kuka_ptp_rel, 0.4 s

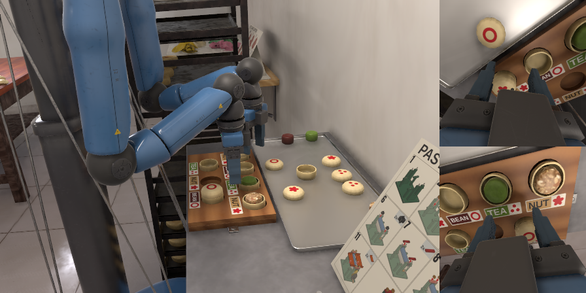R joints -35 -13 123 0 -111 35, 299 -62 83, 0 0 -100, 0 -100 0, 65. L joints -23 -5 117 0 -111 -23, 371 93 84, 0 -1 -100, -71 -70 0, 59. Torso joints 745. Base. Camera 242 -934 544, 3 91 -40, 100 -6 -7

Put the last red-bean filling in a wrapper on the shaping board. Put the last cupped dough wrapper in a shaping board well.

R: PTP_REL {A1 3.28, A2 12.83, A3 -14.30, A4 -0.01, A5 1.48, A6 -3.29}
L: PTP_REL {A1 13.36, A2 5.49, A3 -6.22, A4 -0.29, A5 0.56, A6 1.73}
L: GRIP(52.7)
